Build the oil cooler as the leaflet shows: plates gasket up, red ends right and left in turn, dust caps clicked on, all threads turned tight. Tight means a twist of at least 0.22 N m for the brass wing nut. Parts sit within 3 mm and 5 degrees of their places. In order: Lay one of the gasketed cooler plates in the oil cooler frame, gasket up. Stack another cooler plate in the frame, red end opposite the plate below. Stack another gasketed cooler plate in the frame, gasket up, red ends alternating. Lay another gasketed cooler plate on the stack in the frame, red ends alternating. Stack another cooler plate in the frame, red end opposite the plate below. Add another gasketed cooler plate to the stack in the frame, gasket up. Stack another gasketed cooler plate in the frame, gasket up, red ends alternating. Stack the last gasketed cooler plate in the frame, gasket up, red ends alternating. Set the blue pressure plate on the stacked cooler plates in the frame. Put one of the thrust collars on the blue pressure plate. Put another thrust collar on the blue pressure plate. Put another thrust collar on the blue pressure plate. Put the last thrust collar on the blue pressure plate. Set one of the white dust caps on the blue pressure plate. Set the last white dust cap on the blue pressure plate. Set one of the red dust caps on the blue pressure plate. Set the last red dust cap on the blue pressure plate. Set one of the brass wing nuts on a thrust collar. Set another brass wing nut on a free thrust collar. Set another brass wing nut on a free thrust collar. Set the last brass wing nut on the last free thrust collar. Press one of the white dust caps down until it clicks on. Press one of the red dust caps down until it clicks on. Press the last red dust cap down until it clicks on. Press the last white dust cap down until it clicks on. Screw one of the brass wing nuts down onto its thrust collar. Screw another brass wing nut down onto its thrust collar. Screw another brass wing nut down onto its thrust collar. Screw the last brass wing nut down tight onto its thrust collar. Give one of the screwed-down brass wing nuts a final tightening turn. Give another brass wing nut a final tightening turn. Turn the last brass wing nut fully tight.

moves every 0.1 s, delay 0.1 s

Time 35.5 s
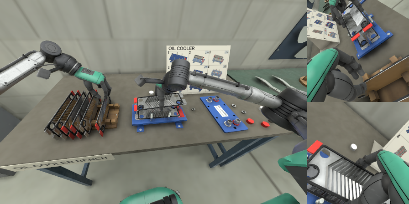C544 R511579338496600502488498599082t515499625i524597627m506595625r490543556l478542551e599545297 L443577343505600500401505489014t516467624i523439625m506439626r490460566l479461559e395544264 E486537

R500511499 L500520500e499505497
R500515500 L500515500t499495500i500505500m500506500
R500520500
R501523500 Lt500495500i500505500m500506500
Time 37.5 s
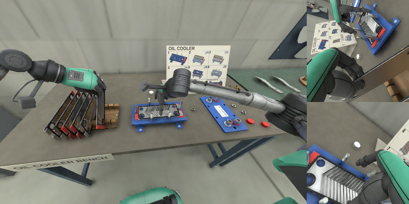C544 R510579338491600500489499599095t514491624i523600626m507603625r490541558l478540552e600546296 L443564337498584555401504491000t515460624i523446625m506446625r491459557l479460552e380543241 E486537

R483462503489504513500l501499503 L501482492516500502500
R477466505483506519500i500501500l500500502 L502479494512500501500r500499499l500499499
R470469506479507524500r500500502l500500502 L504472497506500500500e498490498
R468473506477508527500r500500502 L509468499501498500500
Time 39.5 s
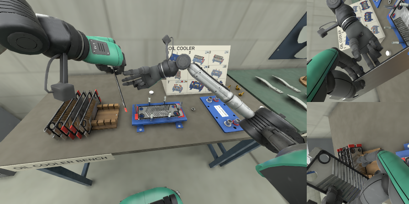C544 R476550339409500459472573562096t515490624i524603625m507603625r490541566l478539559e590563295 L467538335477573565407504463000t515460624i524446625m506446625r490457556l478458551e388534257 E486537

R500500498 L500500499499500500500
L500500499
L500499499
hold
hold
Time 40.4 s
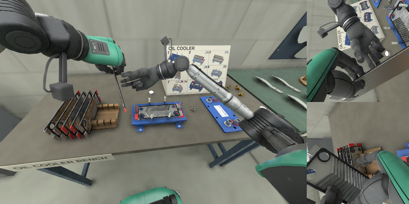C544 R473552337408502460473572564096t515490624i524603625m507603625r490541566l478539559e589564296 L467538335477573564407504463000t515460624i524446625m506446625r490457556l478458551e388533257 E486537

R489500494
hold
R500499500
Rt500506501i500497500m500498500
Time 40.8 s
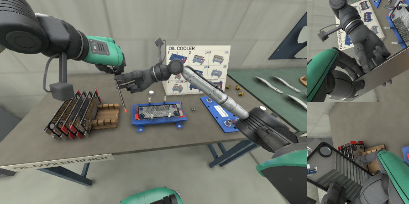C544 R469552335408502460474572564096t515490624i524603625m507603625r490541566l478539559e588564296 L467538335477573564407504463000t515460624i524446625m506446625r490457556l478458551e388533257 E486537

Rt500508501i500495500m500495500
Ri500495500 Li497509497m500507497
Rt500505500i500495500m500495500
R500500500t500504500i500495500m500495500
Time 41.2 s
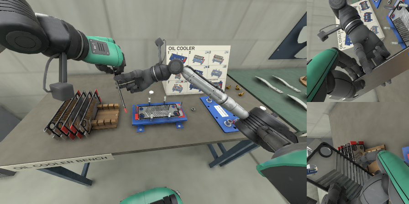C544 R469552335408502460474572564085t515498625i524597625m507598625r490541566l478539559e588564296 L467538335477573564407504463000t515460624i523446625m507446625r490457556l478458551e388533257 E486537

Rt500499500i500499500m500495500
Rt500503500i500498500m500499500
Rt500511501i500496501m500497500r500500498l501500499
Rt500519501i499492501m500494500r500500497l501500497
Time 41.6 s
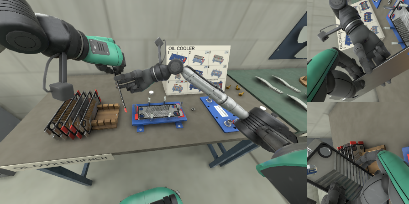C544 R469552335408502460474572564083t515498624i524596625m507597625r490541566l479539559e587564296 L467538335477573564407504463000t515460624i523446625m507446625r490457556l478458551e388533257 E486537

Rt500520501i499491501m500492500
Ri499490501m500491500r500500497l501500497
Rr500500497l501501497
hold
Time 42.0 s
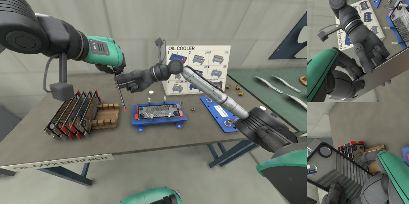C544 R469552335408502460474572564081t515500625i524596625m507596625r490541562l479539556e587564296 L467538335477573564407504463000t515460624i523446625m507446625r490457556l478458551e388534257 E486537

Rr500500497l500500498
Rt501519500l500500498
hold
Rr500501497l500501498
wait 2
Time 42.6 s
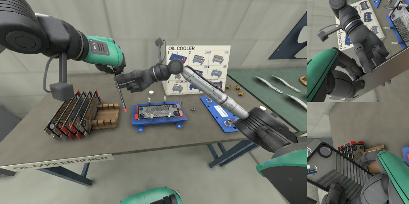C544 R469552335408502460474572564081t515500624i524596625m507596625r490541558l479540552e587564296 L467538335477573564407504463000t515460624i523446625m507446625r490457556l478458551e388534257 E486537

Lt500492497i499504498m499504498
Rm499491500r500501499l500501499 L500500500t499500500i500501500m500501500
Lt500501500i500499500m500499500
Lt500501500i500498500m500498500
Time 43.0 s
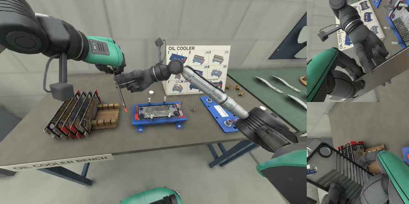C544 R469552335408502460474572564081t515500624i523596625m506596625r490542557l478541551e587564296 L467538335477573564407504463001t515462624i523446626m507446626r490457556l478458551e388534257 E486537

Lt500501500i500498500m500497500
Lt500502500i500497500m500497500
Lt500507500i500493500m500492500r500502504l500501503
Lt500506500r500501503
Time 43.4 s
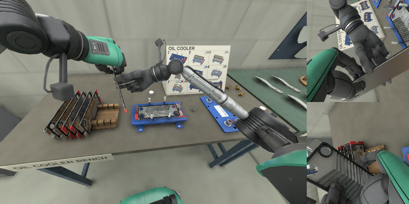C544 R469552335408502460474572564081t515500624i523596625m506596625r490542556l478541551e587564296 L467538335477573564407504463006t515464624i523443626m507443626r490457556l478458551e388534257 E486537

Lm499495500r500502507l501502506
Lt500502500r500501504
Lr500500504l500500503
Lr500500502l500500502
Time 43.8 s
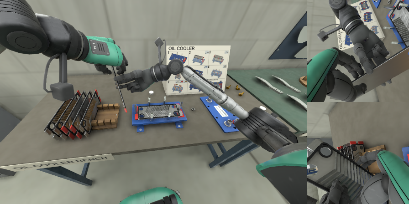C544 R469552335408502460474572564081t515500624i523596625m506596625r490542556l478541551e587564296 L467538335477573564407504463017t515469624i523437626m506436626r490459562l479460556e388534257 E486537

Li501500500r500500502l500500502
L500499499
L501497497r500500502
L503493494r500501501
L507487489r500501501
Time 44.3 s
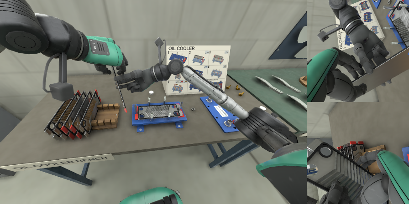C544 R469552335408502460474572564081t515500624i523596625m506596625r490542556l478541551e588564296 L467538334477573564407504463018t515469624i524437626m506436626r490459565l478460559e388533258 E486537

L510480483
R507501500504498494500 L499479477e495487493
R519504501513495484500 L475484472e480493470
R528506502520493476500 L458496477496502499500m500501500e475502458
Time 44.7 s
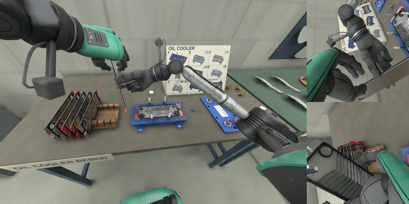C544 R471553335410509458477571566081t515500624i523596625m506596625r490542556l478541551e589561297 L468530326477573564407504463018t515469624i524437626m506436626r490460566l478460559e385529253 E486537

R529507501522492473500 L455512490489504497500e480509462
R529507502522492473500 L458526507483506495500t500499500i500501500e489511476
R530509502521492473500 L462537522479507494500e498513494
R530509502521492473500 L464542529476508494500m500501500
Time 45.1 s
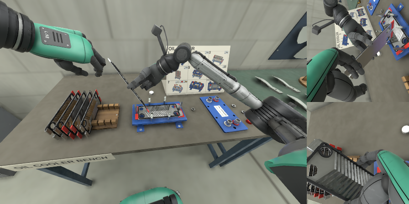C544 R484558336427554459492553585081t515500624i523596625m506596625r490542556l478541551e593551300 L450537324485584552405502469017t515469624i524438626m506437626r490460566l478460559e380533243 E486537

R529508501522491473500 L465544529476509494500
R528509500522491473500 L465544528477509493500t500498499i499502499m500502499
R527510499522492473500 L465544527477509494500t500499500i500501500m500501500
R527511499521492474500 L469542524480508495500t500498500i500502500m500501500
